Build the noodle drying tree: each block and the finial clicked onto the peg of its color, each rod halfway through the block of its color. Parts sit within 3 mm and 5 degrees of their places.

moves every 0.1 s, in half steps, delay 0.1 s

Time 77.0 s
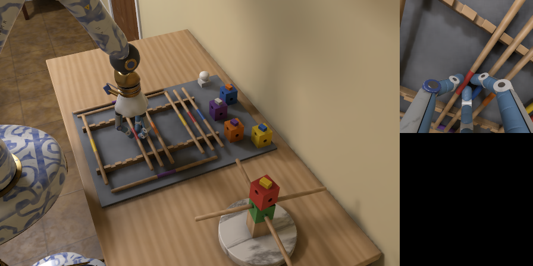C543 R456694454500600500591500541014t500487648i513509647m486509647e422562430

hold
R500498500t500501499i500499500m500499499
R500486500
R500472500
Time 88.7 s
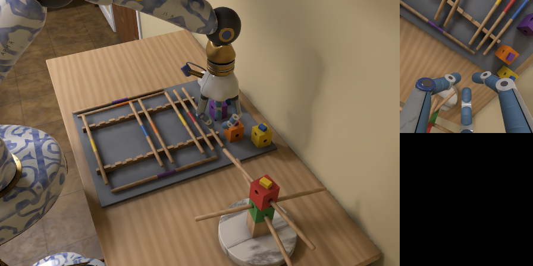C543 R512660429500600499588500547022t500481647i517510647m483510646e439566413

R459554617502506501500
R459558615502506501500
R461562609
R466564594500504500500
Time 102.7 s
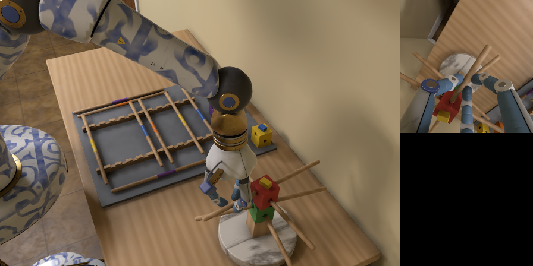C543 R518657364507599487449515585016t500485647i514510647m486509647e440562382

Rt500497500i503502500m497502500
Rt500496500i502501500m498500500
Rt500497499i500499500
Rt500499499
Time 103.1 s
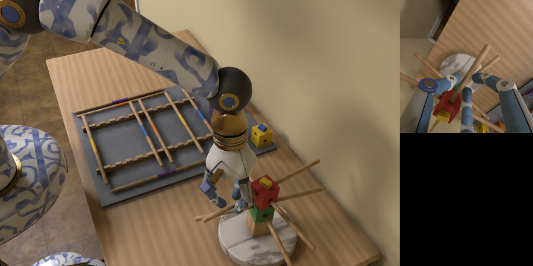C543 R518657364507599487449515585023t500482648i517511647m484511647e440562382

R499488502m500499500
R497470503
R499456516500510500500
R506454535502528499500
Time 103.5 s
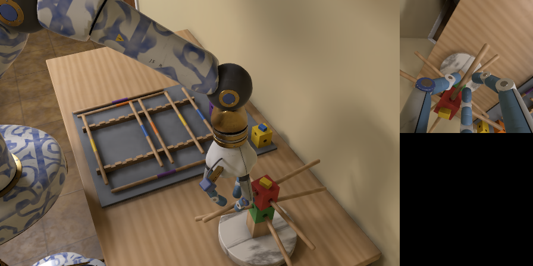C543 R518655365508599487449515585022t500481647i516510647m483510647e439561382

R517466555507546498500
R522484565507556496500
R524500566508562494500
R524506566508564494500
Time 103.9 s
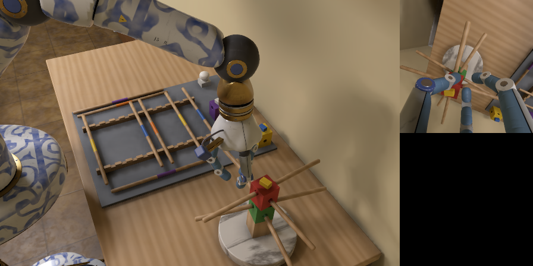C543 R520648373506599489470513595022t500481647i516510647m483510647e440561387

R523508561510564495500
R523512557508564494500
R522514552508564494500
R520514552508564494500
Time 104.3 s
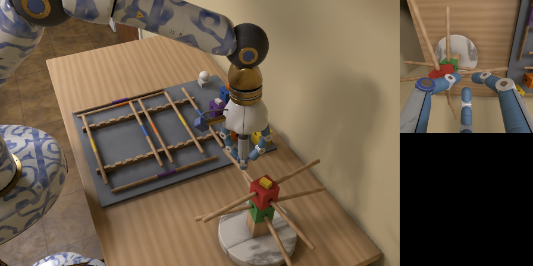C543 R526650388506599492522506597022t500481647i516510647m483510647e444565394

R519514549508564494500
R519514547508564494500e512522537
R519514547508564494500
R519514547507564492500
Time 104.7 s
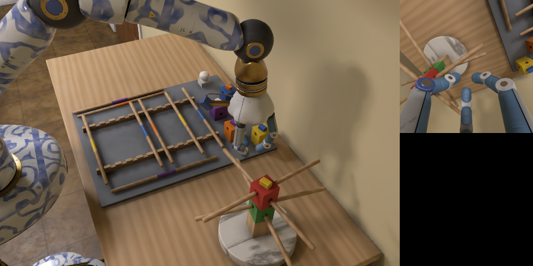C543 R530653398507600495564500577022t500481647i516510647m483510647e447570401

R517516547507566492500
R517516547509564492500
R517516547509564492500
R518516545509564490500
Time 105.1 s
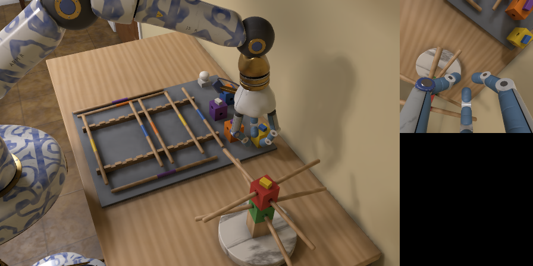C543 R534656408510599496591492540022t500481647i516510647m483510647e448574408

R517518547509564490500
R519520547511564491500
R519520547512564489500
R519522547512564489500
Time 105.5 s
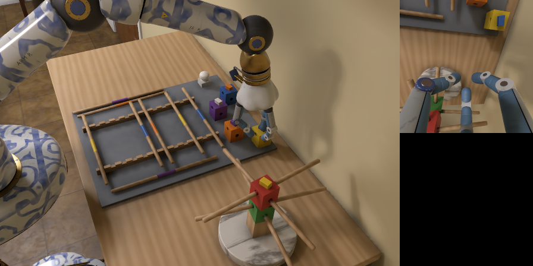C543 R538660418515599497599485494022t500481647i516510647m483510647e450579414

R518522551512562489500
R520526552514562488500
R521528554514562488500
R521532556514562488500
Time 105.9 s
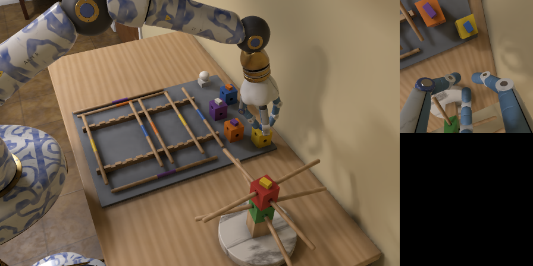C543 R543665429522598497584480450022t500481647i516510647m483510647e450585421

R523536557515558486500
R520542552514552488500
R515540542514542489500
R509536526509530492500
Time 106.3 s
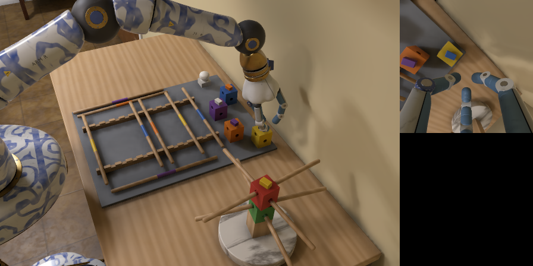C543 R547671439528596496558480421022t500481647i516510647m483510647e451594428

R505524512506518495500
hold
R502502501
hold
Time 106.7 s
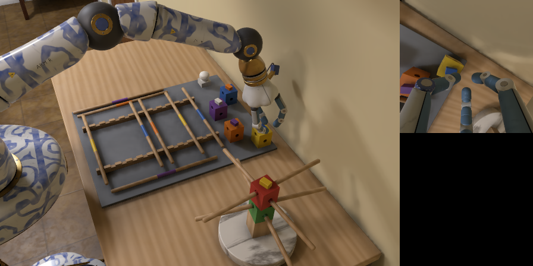C543 R549678444531595496541483410022t500481647i516510647m483510647e451598431

hold
Rt500496499i497498500m503498500
Rt500492501
Rt500491502
Rt500490502i497498500m503498500
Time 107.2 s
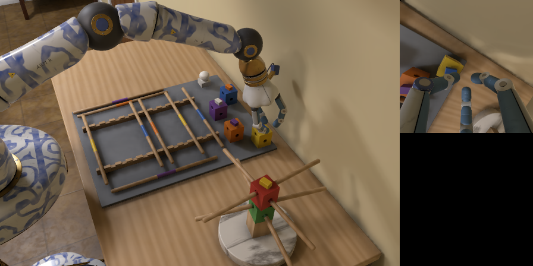C543 R549678444532595496541483410022t500477646i514509647m485509647e451598431

Rt500491501i497498500m503498500
Rt500492500i497498500m503498500
Rt500492500i497498500m503498500
Rt500492500i497498500m503498500
